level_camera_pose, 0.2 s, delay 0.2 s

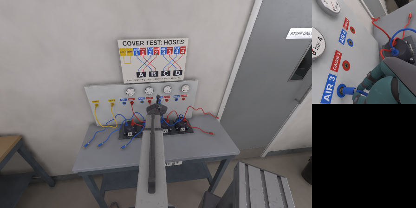R 25 635 881, -30 33 90, 87 49 11, 12, tips 22 39 121, 21 58 122, 4 74 123, -12 74 119, -27 75 107. Base. Head -64 35. Camera 1696, 0 58 82, 100 0 0
R506659470470533590587549511012t500500500i500500500m500500500r500500500l500500500 B500500500 E500500

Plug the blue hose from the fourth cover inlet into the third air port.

R506659471470533590587549511000t500505499i500492498r500499500l499501500
